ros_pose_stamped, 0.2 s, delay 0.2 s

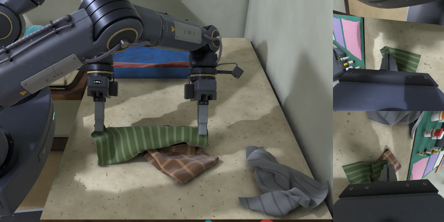R 563 -63 70, -7 -59 -81, -2 -81 59, 3. L 307 -23 72, -8 -59 -80, 1 80 -59, 2. Base. Camera 398 -712 611, 9 80 -59, 99 -11 0
right_pose: {position: {x: 0.5626, y: -0.0632, z: 0.0697}, orientation: {x: 0.950, y: -0.020, z: -0.033, w: 0.310}}
right_gripper: {position: 0.0031}
left_pose: {position: {x: 0.3074, y: -0.0232, z: 0.0723}, orientation: {x: -0.019, y: -0.949, z: 0.312, w: 0.035}}
left_gripper: {position: 0.0024}
base: {forward: 0.0000, left: 0.0000, turn_left: 0.000}

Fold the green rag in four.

right_pose: {position: {x: 0.5634, y: -0.0604, z: 0.0679}, orientation: {x: 0.947, y: -0.020, z: -0.034, w: 0.319}}
right_gripper: {position: 0.0035}
left_pose: {position: {x: 0.3076, y: -0.0193, z: 0.0714}, orientation: {x: -0.020, y: -0.946, z: 0.321, w: 0.036}}
left_gripper: {position: 0.0031}
